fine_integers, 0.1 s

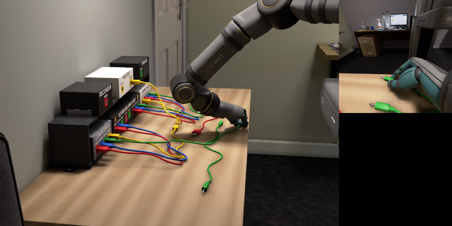R 363 -261 771, -22 -69 -69, -95 30 0, 0, tips 13 30 105, 13 49 106, 6 36 62. Base. Camera 335 1009 1165, 17 -95 -28, -98 -17 -1
36295,-26146,77139,14320,-19576,6106,49,1315,2962,10474,1319,4926,10650,551,3617,6171,0,0,0

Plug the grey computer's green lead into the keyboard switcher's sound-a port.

36354,-26202,76917,14357,-19605,6114,0,1315,3762,10174,1519,3725,10250,551,3617,6071,-9,-5,0
